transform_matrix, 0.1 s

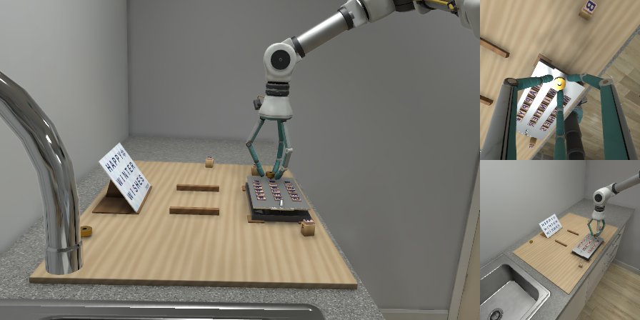R 199 -684 62, 0 0 -100, -92 40 0, 34, tips 0 -23 199, 20 12 199, -20 12 199. Base. Camera 771 201 360, -46 -85 -25, -89 46 5
matrix: -0.402 -0.915 -0.001 0.199 -0.915 0.402 0.001 -0.684 0.000 0.001 -1.000 0.062; gripper: 0.034; thumb: 0.000 -0.023 0.199; index: 0.020 0.012 0.199; middle: -0.020 0.012 0.199
base: 0.000 0.000 0.000

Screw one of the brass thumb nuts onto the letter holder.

matrix: 0.187 -0.982 -0.001 0.200 -0.982 -0.187 0.001 -0.684 -0.001 0.001 -1.000 0.063
